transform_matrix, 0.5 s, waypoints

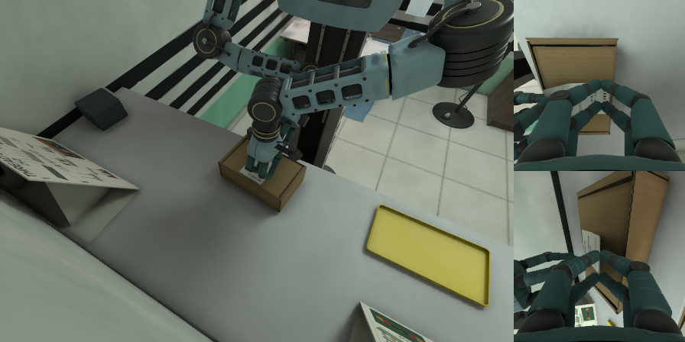R 367 -10 104, 81 -10 -58, -57 8 -82, 0, tips 18 -5 131, 19 6 131, -19 5 130, -19 -7 129. L 458 12 120, 3 1 -100, 99 -13 3, 0, tips 19 9 130, 19 -5 130, -19 -3 131, -19 10 131. Base. Camera 793 179 653, -50 -28 -82, -48 88 -1
right matrix: -0.126 -0.570 0.812 0.367 -0.992 0.075 -0.101 -0.010 -0.004 -0.818 -0.575 0.104; gripper: 0.000; thumb: 0.018 -0.005 0.131; index: 0.019 0.006 0.131; middle: -0.019 0.005 0.130; ring: -0.019 -0.007 0.129
left matrix: 0.127 0.991 0.031 0.458 0.992 -0.127 0.005 0.012 0.009 0.030 -0.999 0.120; gripper: 0.000; thumb: 0.019 0.009 0.130; index: 0.019 -0.005 0.130; middle: -0.019 -0.003 0.131; ring: -0.019 0.010 0.131
base: 0.000 0.000 0.000

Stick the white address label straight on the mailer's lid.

right matrix: -0.126 -0.570 0.812 0.367 -0.992 0.075 -0.101 -0.009 -0.004 -0.818 -0.575 0.104; thumb: 0.018 0.004 0.127; index: 0.019 -0.007 0.124; middle: -0.019 -0.003 0.126; ring: -0.019 0.001 0.125
left matrix: 0.127 0.991 0.034 0.456 0.992 -0.127 0.003 -0.008 0.007 0.034 -0.999 0.086; thumb: 0.019 0.007 0.130; index: 0.019 -0.001 0.129; middle: -0.019 0.000 0.129; ring: -0.019 0.007 0.130
